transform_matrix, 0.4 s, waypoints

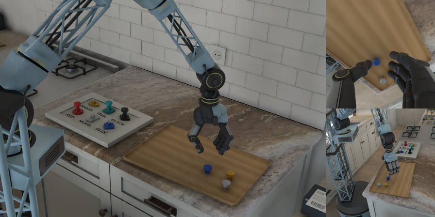R 533 -491 1015, 2 -6 -100, 49 -87 6, 44, tips 0 -35 176, 30 33 178, 0 33 178, -30 33 178. Camera -864 -718 1913, 85 25 -47, 29 -96 2
matrix: 0.873 0.487 0.022 0.533 0.488 -0.871 -0.059 -0.491 -0.009 0.062 -0.998 1.015; gripper: 0.044; thumb: 0.000 -0.035 0.176; index: 0.030 0.033 0.178; middle: 0.000 0.033 0.178; ring: -0.030 0.033 0.178

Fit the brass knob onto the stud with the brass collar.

matrix: 0.706 0.706 0.050 0.492 0.708 -0.704 -0.053 -0.572 -0.002 0.073 -0.997 1.003
